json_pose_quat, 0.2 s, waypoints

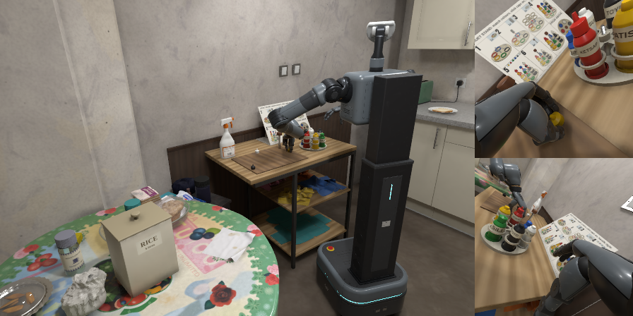R 707 -161 135, 7 28 -96, 26 92 29, 96, tips 17 -13 122, 29 106 123, 6 107 125, -18 107 121. L 521 259 28, 1 0 -100, -100 5 -1, 29, tips 17 -23 124, 25 -68 125, 6 -69 125, -13 -40 66. Base. Camera -1325 985 762, 91 -18 -37, -21 -98 -5
{"right": {"position": [0.707, -0.161, 0.135], "rotation": [0.017, 0.136, 0.980, 0.145], "gripper": 0.096, "thumb": [0.017, -0.013, 0.122], "index": [0.029, 0.106, 0.123], "middle": [0.006, 0.107, 0.125], "ring": [-0.018, 0.107, 0.121]}, "left": {"position": [0.521, 0.259, 0.028], "rotation": [0.003, -0.688, 0.726, -0.002], "gripper": 0.029, "thumb": [0.017, -0.023, 0.124], "index": [0.025, -0.068, 0.125], "middle": [0.006, -0.069, 0.125], "ring": [-0.013, -0.040, 0.066]}, "base": [0.000, 0.000, 0.000]}

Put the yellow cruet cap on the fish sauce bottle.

{"right": {"gripper": 0.095}, "left": {"gripper": 0.021, "thumb": [0.017, -0.028, 0.124], "index": [0.024, -0.062, 0.125], "middle": [0.006, -0.068, 0.125], "ring": [-0.013, -0.040, 0.067]}}
